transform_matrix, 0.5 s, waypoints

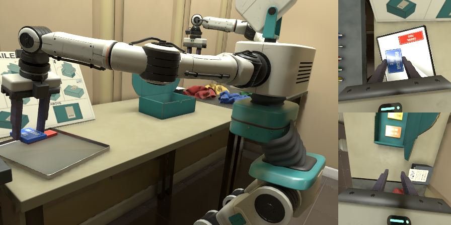R 557 -205 211, 0 0 -100, 100 -3 0, 46. L 427 716 72, 25 4 -97, 16 -99 0, 56. Base. Camera -286 968 334, 62 -74 -26, -75 -66 8
right matrix: 0.025 1.000 0.005 0.557 1.000 -0.025 0.002 -0.205 0.002 0.005 -1.000 0.211; gripper: 0.046
left matrix: 0.954 0.163 0.250 0.427 0.158 -0.987 0.040 0.716 0.253 0.001 -0.967 0.072; gripper: 0.056
base: 0.000 0.000 0.000

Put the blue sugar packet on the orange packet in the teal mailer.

left matrix: 0.961 0.113 0.254 0.451 0.108 -0.994 0.033 0.534 0.257 -0.004 -0.967 0.090; gripper: 0.054
